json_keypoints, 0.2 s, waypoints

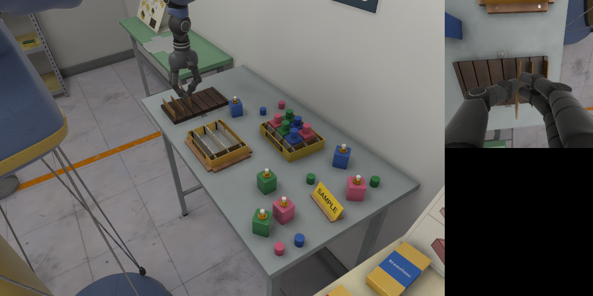R 686 168 99, -6 3 -100, -92 38 7, 0, tips 0 -10 175, 15 9 177, -15 9 177. Base. Camera 39 -762 748, 50 58 -65, 71 -70 -8
{"arm": {"points": [693.2, 164.3, 218.9, 695.0, 164.0, 98.5, 676.5, 171.6, 99.9], "thumb": [0.0, -9.8, 175.3], "index": [15.2, 9.3, 177.3], "middle": [-15.2, 9.2, 177.4]}, "base": [0.0, 0.0, 0.000]}

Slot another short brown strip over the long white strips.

{"arm": {"points": [672.8, 116.4, 255.8, 674.0, 115.3, 135.4, 658.7, 128.2, 136.8], "thumb": [0.0, 6.4, 166.6], "index": [15.2, -3.7, 171.4], "middle": [-15.2, -3.9, 171.4]}}
